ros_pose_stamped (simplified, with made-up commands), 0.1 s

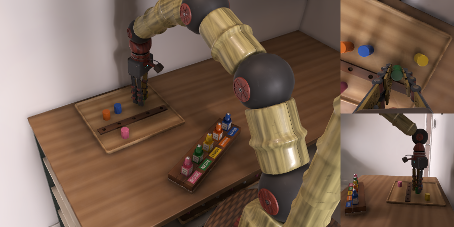R 701 -269 53, 0 0 -100, 13 -99 0, 25. Base. Camera -36 504 878, 47 -61 -65, -77 -63 4
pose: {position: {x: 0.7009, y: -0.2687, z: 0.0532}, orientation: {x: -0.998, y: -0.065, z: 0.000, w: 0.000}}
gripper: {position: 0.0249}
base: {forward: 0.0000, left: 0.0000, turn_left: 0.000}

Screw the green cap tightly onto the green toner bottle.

pose: {position: {x: 0.6689, y: -0.2591, z: 0.0831}, orientation: {x: -0.982, y: -0.191, z: -0.002, w: 0.001}}
gripper: {position: 0.0192}
base: {forward: 0.0000, left: -0.0001, turn_left: 0.000}
